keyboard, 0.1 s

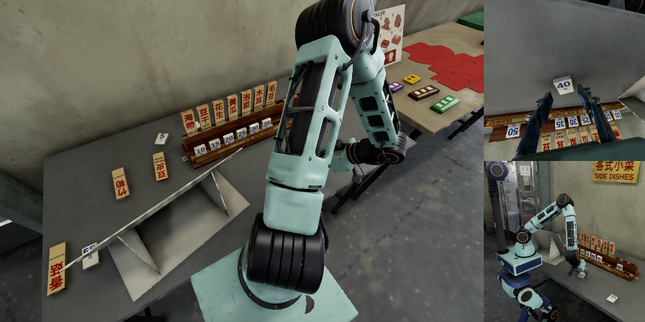R 237 611 460, -50 76 41, -63 1 -78, 59. Base. Camera 1460, 0 80 60, 100 0 0

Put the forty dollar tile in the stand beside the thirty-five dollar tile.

> a1 f7
